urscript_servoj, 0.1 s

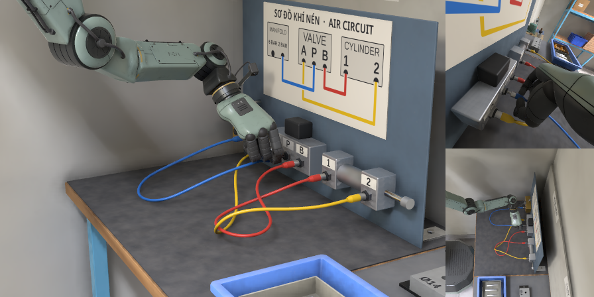R joints -20 30 51 -41 -84 123, 699 72 71, 30 -1 -95, -2 -100 0, 0, tips 21 45 128, 24 70 130, 8 54 76, -14 52 68. Torso joints 839. Base. Camera -61 -1203 556, 43 85 -29, 89 -46 -2
servoj([-0.3543, 0.5296, 0.8978, -0.7156, -1.4591, 2.1423])
rq_move(255)
set_thumb([0.021, 0.045, 0.128])
set_index([0.024, 0.070, 0.130])
set_middle([0.008, 0.054, 0.076])
set_ring([-0.014, 0.052, 0.068])
set_torso([0.839])
set_base([0.000, 0.000, 0.0000])

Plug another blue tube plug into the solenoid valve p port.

servoj([-0.3564, 0.5665, 0.8421, -0.7180, -1.4384, 2.1549])
set_thumb([0.027, 0.068, 0.114])
set_index([0.030, 0.046, 0.114])
set_base([0.000, 0.000, -0.0002])
